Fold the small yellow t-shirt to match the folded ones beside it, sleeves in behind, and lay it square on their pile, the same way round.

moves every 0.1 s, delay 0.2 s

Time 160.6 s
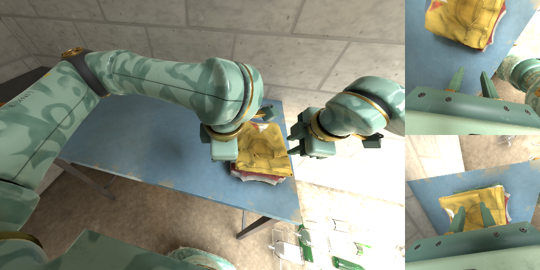C549 R568589313505594534484534407034e625532253 L516580304511596526497527404038e445537319

L515506514502503500497
L516507514502503500497
L516507514503503500500
L516506514503504500500e510517498
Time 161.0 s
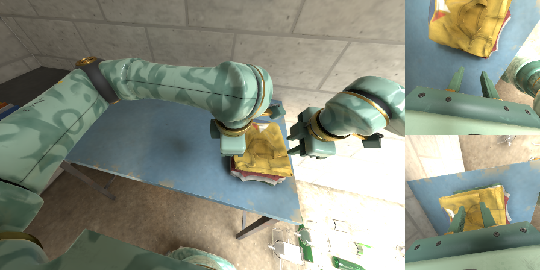C549 R568589313505594534484534407034e625532253 L522583309512595528492529405035e449541319

L515506514502504500500
L514506513502503499500
L512505511502502499500
L510504509502502500500
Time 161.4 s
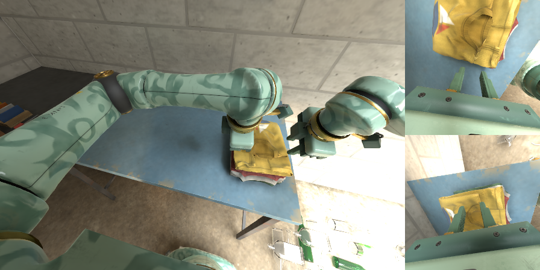C549 R568589313505594534484534407034e625532253 L529586316513594530487532406035e453548318

L508503507502502500500
L504501504
hold
hold
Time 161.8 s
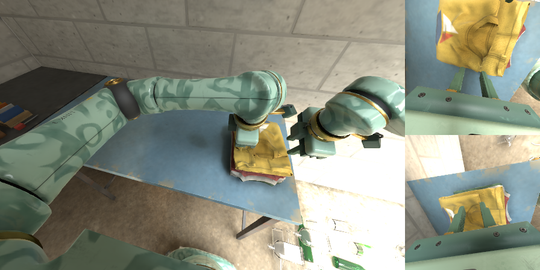C549 R568589313505594534484534407034e625532253 L533588320514594532484534407035e456550317

hold
R500502501498500500500 L501502500498500500497
R500504502496500501500 L501503501496500500500
R499505503494500501500 L502505503494500500500
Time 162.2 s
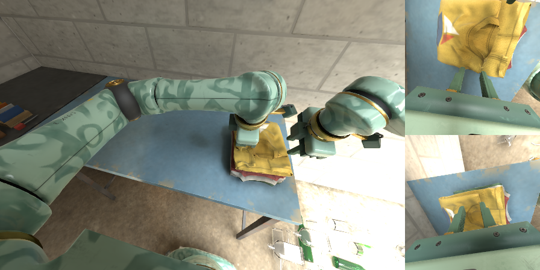C549 R568589313505594533484533407034e625532254 L534588320514594531484533407032e456550317

R499506503493500502497 L502506504492500501500
R500508503492500502500 L502507504491500501500
R500508504491500502500 L503507504491500501500
R499509504490500503500 L503507504491500501497
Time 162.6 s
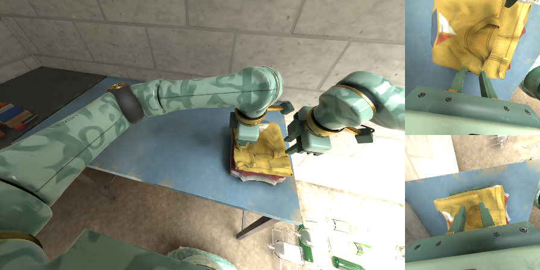C549 R568592314503597523483523404031e623533257 L535591322513597520484522404032e456553317

R499509504491500503500 L503507504491500501500
R500507504492500502500 L502506504491500501500
R500506504492500502497 L502505503492500500500
R499505503494500502500 L502505503494500500500
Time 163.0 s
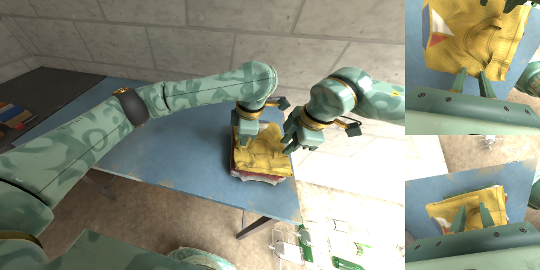C549 R568596316499600508483508402031e620535261 L536594324511599506483507402029e459555316

R499504502495500501500 L501504502495500501500
hold
hold
L500499500500500500497
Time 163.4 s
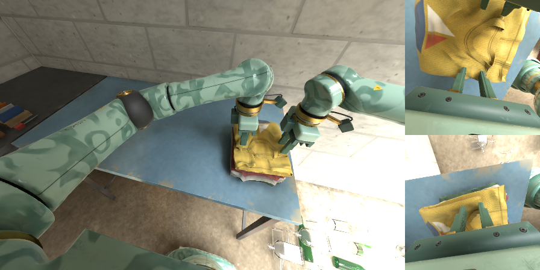C549 R568598318497600500483500402028e618536264 L536596325510599498483500401029e460555315

hold
hold
hold
hold
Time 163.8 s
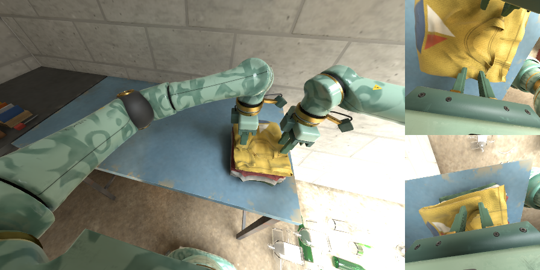C549 R568598318497600501483500402028e618536264 L537596325510599498483500401026e460555315

hold
hold
L499500500
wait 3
R500501500 L500501499
R500503500 L500503499
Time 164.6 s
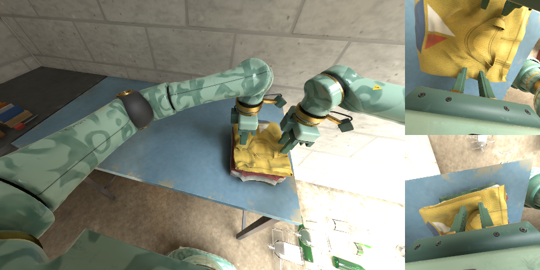C549 R568598318497600501483500402028e618536264 L536596325510599498483500401026e460555315

R500504500 L500504499
R500504500 L500504499
R499505500 L500505498501500500500
R499505500500499501500 L500505498
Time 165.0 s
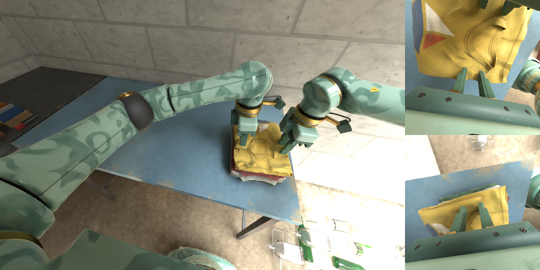C549 R568600318497600501483500402028e618537264 L536598325510599498483500401026e460557315

R500504500 L499504499
R500503500 L499503499e499507498
L500502499e500506499
hold
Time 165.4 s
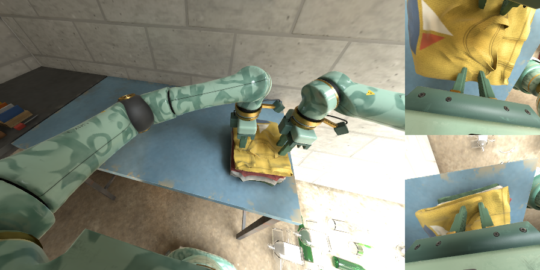C549 R568602318496600501483500401028e618538264 L536600324510599499483500401026e460559315

hold
hold
hold
R500500499
R500501499 L500501500
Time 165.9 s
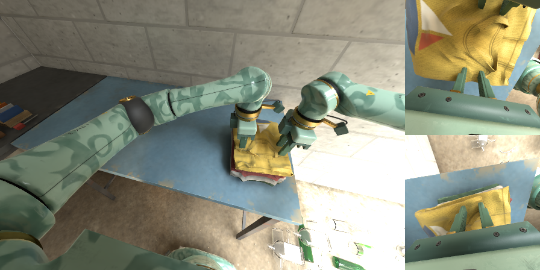C549 R568602318496600501484500401028e618538264 L536600324510599499483500401026e460559315

R500501500 L500502499
R500501500 L500502499
R500502499
R500502499 L500501500
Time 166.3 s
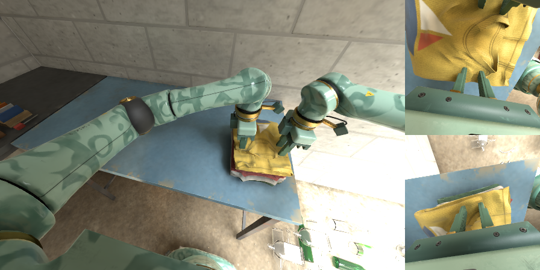C549 R568602318496600501484500401028e618538264 L537601324510599499483500401026e460559314

L500502500
R499501500
hold
L500500499
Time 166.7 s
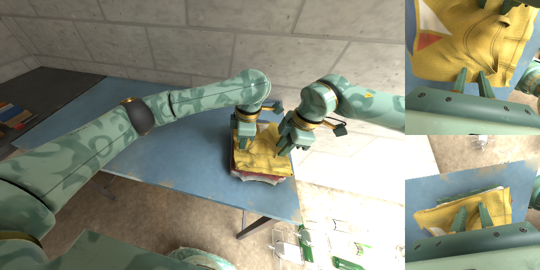C549 R568603318496600501484500401028e618539264 L537601324510599499483500401026e460560314

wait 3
R500501499 L500501500
hold
hold
R500501500 L500500499
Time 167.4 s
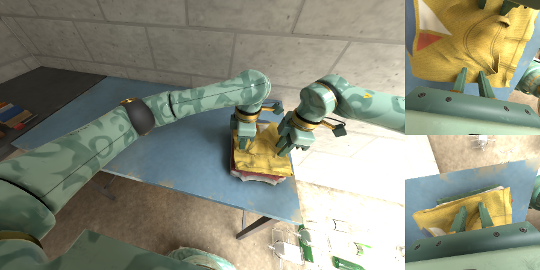C549 R568603318496600501484500401028e618539264 L537602324510599499483500401026e460560314

L500501499
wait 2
R499501499500500500493 L500501500500500499495
hold
R500501500500500500490
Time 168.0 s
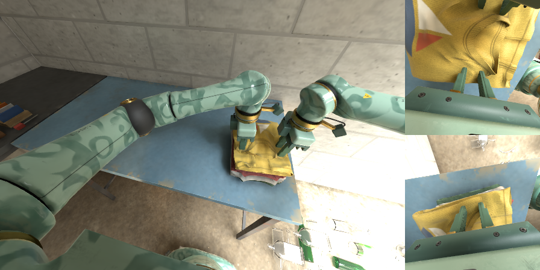C549 R568603318496600501483500401028e618539264 L537602324510599499483501401026e460560314

L500501499
R500501500500500500504 L500501499500500500494
hold
L500501500
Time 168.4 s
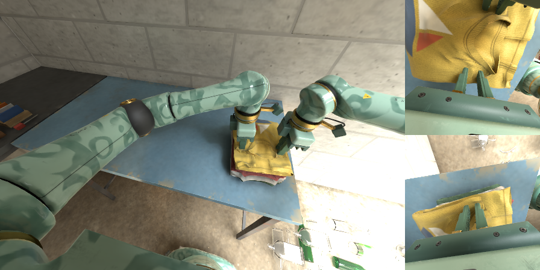C549 R568604318496600501484500401013e618539264 L537602324511599499483501401016e460561314

R500502499
R500502499500500500493 L500501500500500500494
R500501500
hold
